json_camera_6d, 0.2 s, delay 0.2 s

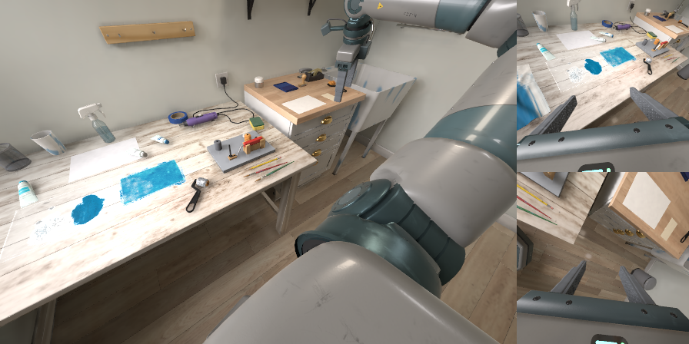R 314 -302 638, 22 49 84, 56 -77 30, 80. L -613 222 291, 15 -11 98, 95 -25 -17, 128. Base. Camera 549, 0 -69 -72
{"right": {"position": [0.314, -0.302, 0.638], "rotation": [-0.797, -0.410, 0.443, 0.564, -0.768, 0.305], "gripper": 0.080}, "left": {"position": [-0.613, 0.222, 0.291], "rotation": [-0.261, -0.963, -0.069, 0.954, -0.246, -0.174], "gripper": 0.128}, "base": [0.000, 0.000, 0.000]}

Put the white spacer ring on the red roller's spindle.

{"right": {"position": [0.301, -0.265, 0.636], "rotation": [-0.660, -0.692, 0.292, 0.751, -0.604, 0.266], "gripper": 0.040}, "left": {"position": [-0.613, 0.223, 0.291], "rotation": [-0.261, -0.963, -0.069, 0.954, -0.246, -0.173], "gripper": 0.128}, "base": [0.000, 0.000, 0.000]}
